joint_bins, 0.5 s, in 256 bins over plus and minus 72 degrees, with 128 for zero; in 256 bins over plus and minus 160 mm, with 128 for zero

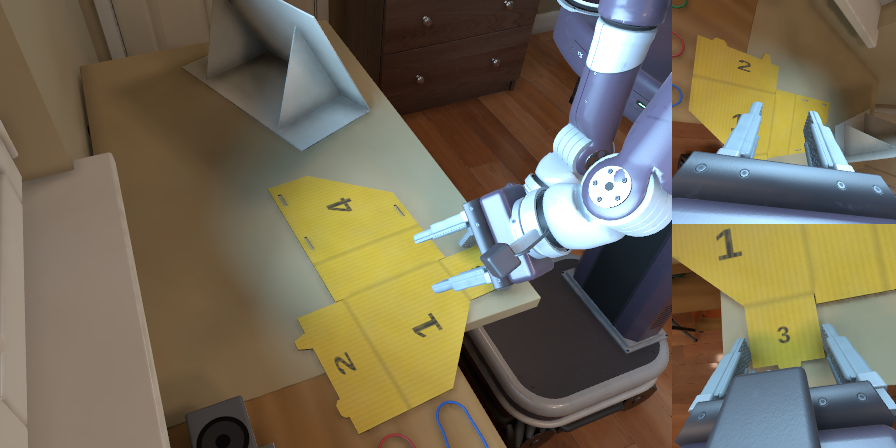R joints -52 45 38 88 59 -29 -14, 403 102 18, 56 5 -82, 9 -100 0, 86. L joints 17 30 24 89 -105 -39 -67, 571 205 211, 49 -48 -72, 5 -82 57, 50. Torso joints 705. Base. Camera 836 564 729, -25 -64 -73, -93 36 0

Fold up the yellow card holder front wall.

113 122 135 137 134 122 142 218 128 128 128 128 128 128 128 135 128 128 128 128
